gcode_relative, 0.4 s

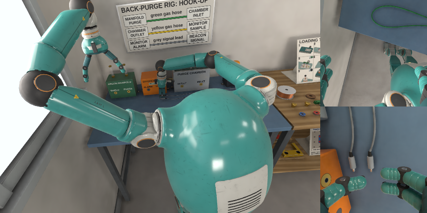R 569 43 53, 17 2 -99, -95 28 -16, 19, tips 0 -19 129, 12 17 130, -12 17 130. L 280 339 426, 0 0 -100, 0 -100 0, 126, tips 0 75 145, 12 -74 147, -12 -74 147. Base. Camera -389 262 723, 77 -15 -62, -28 -96 -10

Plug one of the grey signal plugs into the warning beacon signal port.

T1 G91 G1 X9.2 Y-12.5 Z-36.8 A-0.6 B0.1 C1.0 S19.1
